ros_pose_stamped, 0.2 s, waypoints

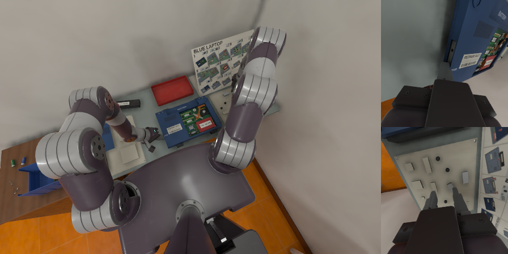R 395 -489 117, 0 0 -100, 100 -1 0, 40. L 334 7 42, -1 -56 -83, 0 -83 56, 0. Base. Camera -3 -21 864, 37 -16 -91, -40 -92 0
right_pose: {position: {x: 0.3954, y: -0.4894, z: 0.1171}, orientation: {x: -0.710, y: -0.704, z: 0.000, w: 0.002}}
right_gripper: {position: 0.0400}
left_pose: {position: {x: 0.3339, y: 0.0067, z: 0.0424}, orientation: {x: 0.956, y: 0.000, z: -0.003, w: 0.295}}
left_gripper: {position: 0.0000}
base: {forward: 0.0000, left: 0.0000, turn_left: 0.000}

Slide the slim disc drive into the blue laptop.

right_pose: {position: {x: 0.3953, y: -0.4907, z: 0.1163}, orientation: {x: -0.710, y: -0.704, z: -0.003, w: 0.007}}
left_pose: {position: {x: 0.3339, y: 0.0007, z: 0.0425}, orientation: {x: 0.954, y: 0.000, z: 0.005, w: 0.298}}
left_gripper: {position: 0.0002}
